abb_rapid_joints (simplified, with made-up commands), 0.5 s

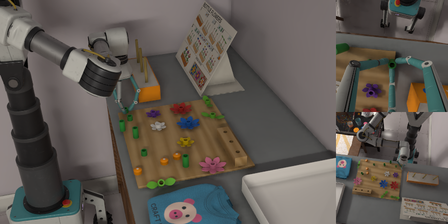R joints 65 34 -97 128 60 -87 24, 386 -33 822, 0 0 -100, 31 95 0, 19, tips 0 -16 199, 14 8 199, -13 8 199. Torso joints 409. Base. Camera 402 -1555 1709, 8 85 -52, 99 -13 -5
MoveAbsJ [65.4,34.4,-97.3,128.2,59.8,-86.6,24.4], v10, fine, tool0;
g_MoveTo 18.5;
Set_thumb [0.0,-15.7,199.2];
Set_index [14.3,8.3,199.0];
Set_middle [-12.7,7.5,199.1];
Set_torso [409.0];
Set_base [0.0,0.0,0.0];

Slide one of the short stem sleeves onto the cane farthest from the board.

MoveAbsJ [69.6,33.9,-94.4,131.1,65.7,-89.6,26.2], v80, fine, tool0;
g_MoveTo 0.9;
Set_thumb [0.0,-6.9,195.7];
Set_index [2.4,1.5,194.5];
Set_middle [-1.4,0.9,194.5];
Set_base [0.0,-0.2,0.0];
